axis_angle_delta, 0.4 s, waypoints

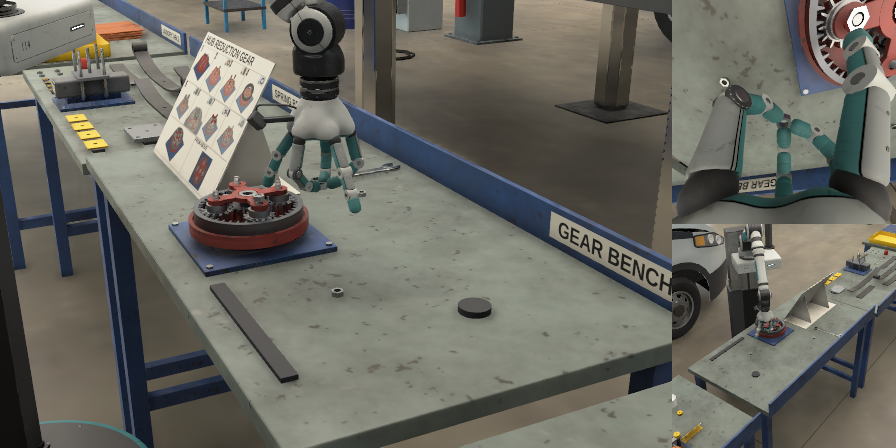R 642 -54 127, 0 0 -100, 55 84 0, 14, tips 0 -15 132, 93 -30 144, 9 13 132, -9 12 132, -100 -33 140. Base. Camera 903 -1338 584, -17 91 -37, 98 18 -2

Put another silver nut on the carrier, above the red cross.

position: -9.6 2.3 0.0; rotation: 0.01 0.04 -1.00 9.3; gripper: 0.1; thumb: 0.0 0.3 -0.2; index: -0.3 0.1 0.1; middle: -0.2 -0.3 -0.2; ring: 0.3 -0.2 -0.2; little: -0.1 0.0 0.0
base: 0.1 0.0 0.0
